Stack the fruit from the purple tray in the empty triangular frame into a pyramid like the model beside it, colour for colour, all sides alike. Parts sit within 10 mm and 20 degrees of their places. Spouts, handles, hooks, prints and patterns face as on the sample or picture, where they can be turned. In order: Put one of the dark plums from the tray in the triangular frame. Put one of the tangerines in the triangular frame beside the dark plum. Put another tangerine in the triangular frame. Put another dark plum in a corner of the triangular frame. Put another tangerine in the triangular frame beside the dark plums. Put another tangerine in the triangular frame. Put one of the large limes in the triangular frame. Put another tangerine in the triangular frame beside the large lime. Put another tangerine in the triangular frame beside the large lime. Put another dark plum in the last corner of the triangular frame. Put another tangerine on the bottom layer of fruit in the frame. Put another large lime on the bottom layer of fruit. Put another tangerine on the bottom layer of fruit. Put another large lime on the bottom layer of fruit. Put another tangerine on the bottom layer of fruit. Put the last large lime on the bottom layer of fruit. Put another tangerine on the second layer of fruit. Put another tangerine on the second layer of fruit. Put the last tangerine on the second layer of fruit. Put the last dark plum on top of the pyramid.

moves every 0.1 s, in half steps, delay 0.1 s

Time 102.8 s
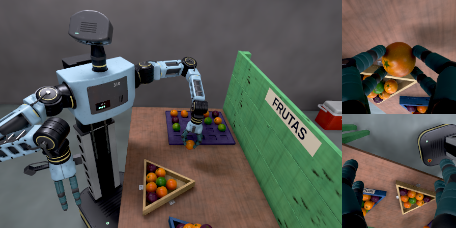C536 R430647352500600500456500590111t519434631i519566631m481566631r481434631e361624363 L539695456490598483595504468035t519526631i519474631m481474631r481525631e536619536

L422502392488518503500
L422508392490518501500
L424520394490514501500
L427532401492512501500
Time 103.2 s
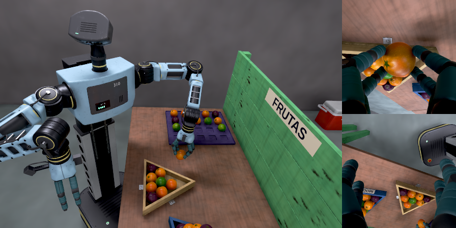C536 R430647352500600500456500590111t519434631i519566631m481566631r481434631e361624363 L524696434487597478590502457035t519526631i519474631m481474631r481525631e542619518

L443552424
L462564450
L480560476e498522456
L491544491
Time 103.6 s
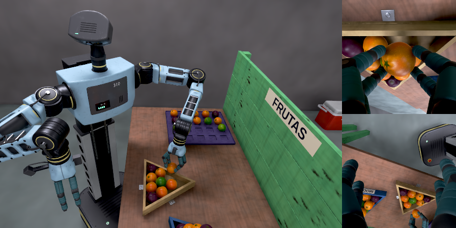C536 R430648352500600500456500590111t519434631i519566631m481566631r481434631e361624363 L517705423486596477589502455035t519526631i519474631m481474631r481525631e542623504

L497530494
L501522492
L501518490t500497500i500506499m500506499r500494499
L501518492
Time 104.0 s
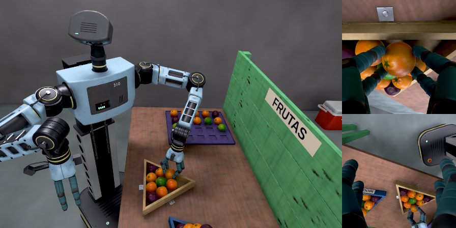C536 R430647352500600500456500590111t519434631i519566631m481566631r481434631e361625363 L516711421486596477589502455036t519526631i519474631m481474631r481525631e542625501

L498516496t500497499
L500514500t500496499
L500510502
hold
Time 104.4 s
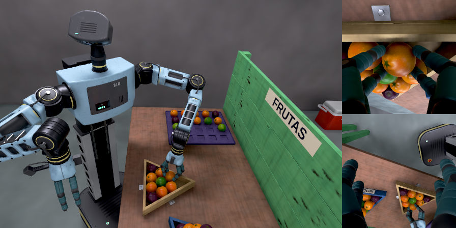C536 R430647352500600500456500590111t519434631i519566631m481566631r481434631e361625363 L516713421486596477589502455036t519526631i519474631m481474631r481525631e542627500

hold
hold
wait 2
L500498504
hold
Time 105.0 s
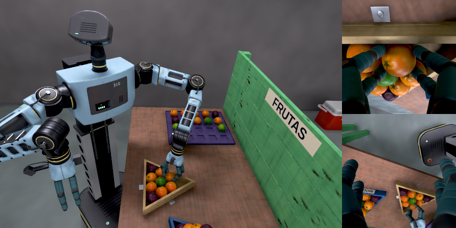C536 R430647352500600500456500590111t519434631i519566631m481566631r481434631e361625363 L516714421486596477589502455036t519526631i519474631m481474631r481525631e541627500

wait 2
Lt500497499i500505499m500505499r500495499
Lt500499500i500502500m500502500r500498500
Lt500501500i500499500m500499500r500501500
Lt500503500i500497500m500497500r500503500
Lt500503500i500497500m500497500r500503500
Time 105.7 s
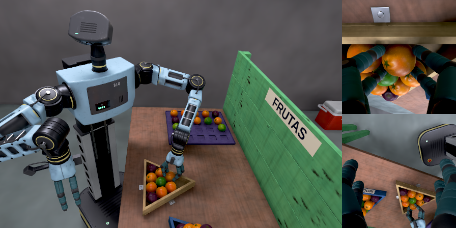C536 R430647352500600500456500590111t519434631i519566631m481566631r481434631e361625363 L516714421486596477589502455039t519528631i519472631m481472631r481527631e542627500

hold
L500500504m500498500r500502500
Lt500501500
L500496504
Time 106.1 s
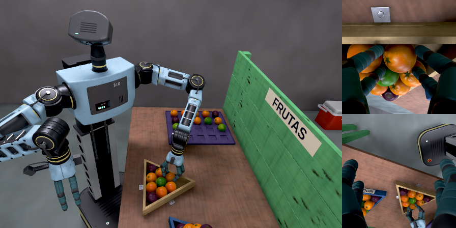C536 R430647352500600500456500590111t519434631i519566631m481566631r481434631e361625363 L516714421486596477589502455043t519530631i519470631m481470631r481529631e542627500

L501480506
L507458515
L513436535
L518424560502500500500t500505500i500495500m500495500r500505500
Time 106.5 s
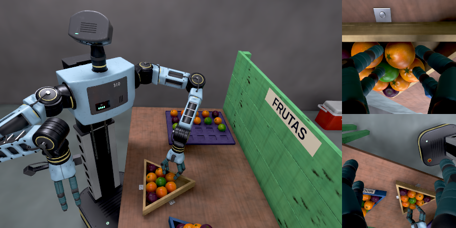C536 R430648352500600500456500590111t519434631i519566631m481566631r481434631e361625363 L518708423486596476589502455043t519530631i519470631m481470631r481530631e542624505

L524432589506500501500
L528446611508500499500
L529464623512500499500
L528478629514500499500
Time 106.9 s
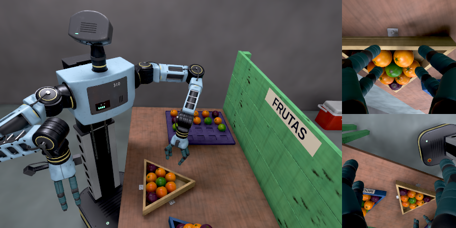C536 R430647352500600500456500590111t519434631i519566631m481566631r481434631e361625363 L522697441487597480589503455053t519535631i519466631m481466631r481534631e540620524

L524488631514500499500
L522492633514500499500
L518496632514500497500
L516498634514500497500
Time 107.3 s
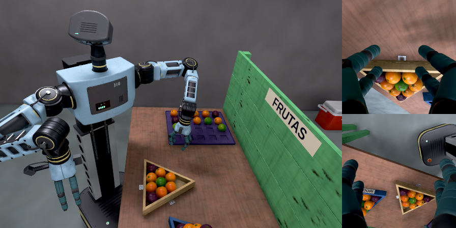C536 R430647352500600500456500590111t519434631i519566631m481566631r481434631e361625363 L527696464488598487589505456053t519535631i519466631m481465631r481534631e531620545

L514498634516500498500
L510498633516500500500e409512592
L508498633516500498500
L502498633514500497500
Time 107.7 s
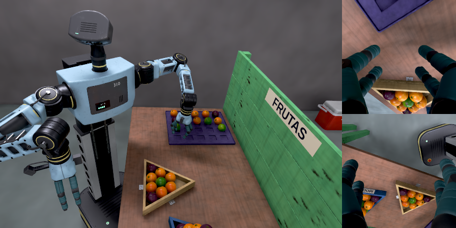C536 R430647352500600500456500590111t519434631i519566631m481566631r481434631e361625363 L529695487489599495590507456053t519535631i519466631m481465631r481534631e515622562

L499498635514498497500
L495498636514498499500
L493500636514500499500e387486544
L491504636516500498500e390482534
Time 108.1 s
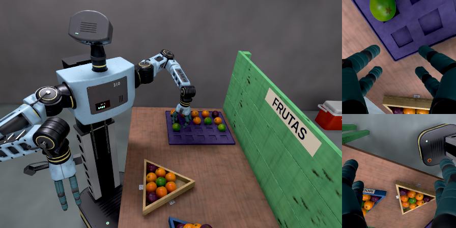C536 R430647352500600500456500590111t519434631i519566631m481566631r481434631e361625363 L529695514491600503590510458053t519535631i519466631m481465631r481534631e495620573

L489508634514500497500e397480522
L488516631514500497500e412458514
L486532623510500499500e441438505
L488546609508500499500e478424496
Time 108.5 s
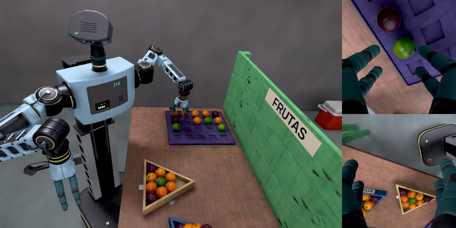C536 R430647352500600500456500590111t519434631i519566631m481566631r481434631e361625363 L526699536492599509590512459053t519535631i519466631m481465631r481534631e478614576

L491552573e511440493
L496548540e527472492
L499532514e522492496
hold
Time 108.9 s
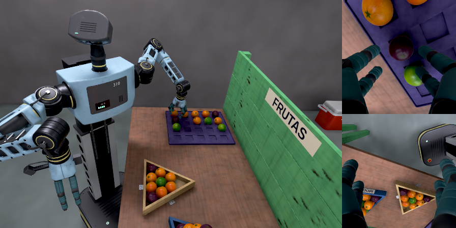C536 R430647352500600500456500590111t519434631i519566631m481566631r481434631e361625363 L526706543492599511590512459053t519535631i519466631m481465631r481534631e481607575

hold
hold
L498500500
hold
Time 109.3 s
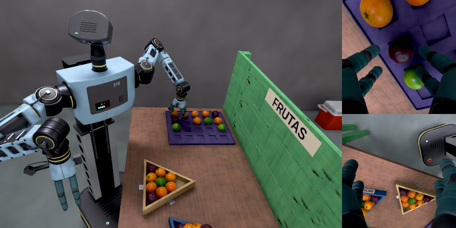C536 R430647352500600500456500590111t519434631i519566631m481566631r481434631e361625363 L526707544492599511590512459053t519535631i519466631m481465631r481534631e481607575

L498508500
L496522498
L496536496t500498500i500503500m500503500r500497500
L496544498t500495500i500508499m500508499r500492499
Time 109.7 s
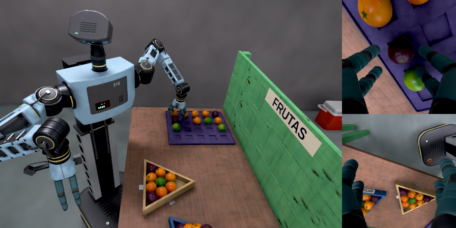C536 R430647352500600500456500590111t519434631i519566631m481566631r481434631e361625363 L525710543492599511590512459052t519535631i519466631m481466631r481534631e484608574

L498542500t500499500i500502500m500502500r500498500
L498534500t500495499i500507499m500507499r500493499
L500522500t500499500i500499500m500499500r500501500
hold
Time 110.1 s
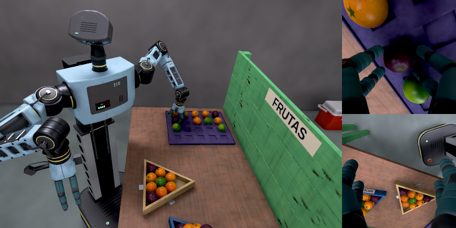C536 R430647352500600500456500590111t519434631i519566631m481566631r481434631e361625363 L525717543492599511590512459043t519530631i519471631m481471631r481529631e488610574

L500504500
hold
Lt500495500i500505500m500504500r500495500
Li500505500r500495500
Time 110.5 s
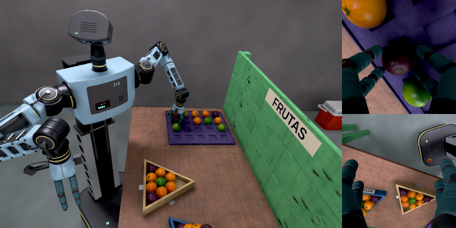C536 R430647352500600500456500590111t519434631i519566631m481566631r481434631e361625363 L526717543492599511590512459043t519530631i519470631m481470631r481530631e489610574

Lt500495500m500505500r500495500
Lt500495500i500499500m500501500r500501500
Lt500499500i500503500m500502500r500497500
L498500502t500496499i500509498m500508499r500492498
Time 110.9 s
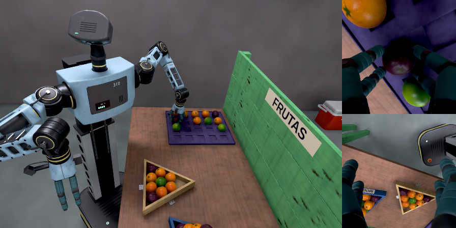C536 R430647352500600500456500590111t519434631i519566631m481566631r481434631e361625363 L526717543492599511590512459037t519525631i519472631m481472631r481527631e489610574

Li500511498m500510498r500490498e494508501
Li500507499m500507499r500494499
L498486502r500494499
L498464502
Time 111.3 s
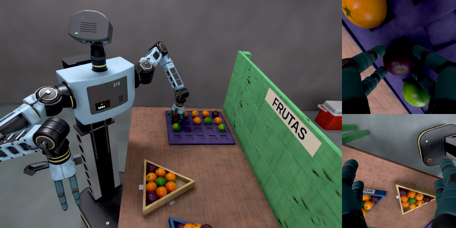C536 R430647352500600500456500590111t519434631i519566631m481566631r481434631e361625363 L525716543492599511590512459035t519525631i519474631m481474631r481526631e487611574

L499436490i500506498r500493498
L501414468i500507498
L504412438498500500500t500496499i500508498m500507498r500492498e486490501
L506424410496500502500t500495499m500509498r500492498e516510498
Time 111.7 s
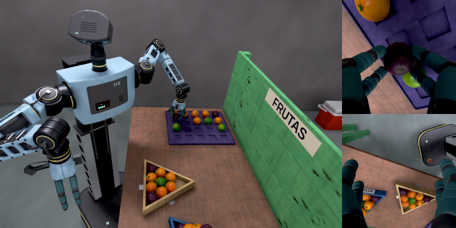C536 R430647352500600500456500590111t519434631i519566631m481566631r481434631e361625363 L526704538492599511590511459034t519525631i519474631m481474631r481525631e483607574

L508446390494500503500i500509498r500491498e549526495
L511464379492500503500
L510480374492500503500m500508498
L508488370490500503500i500508498
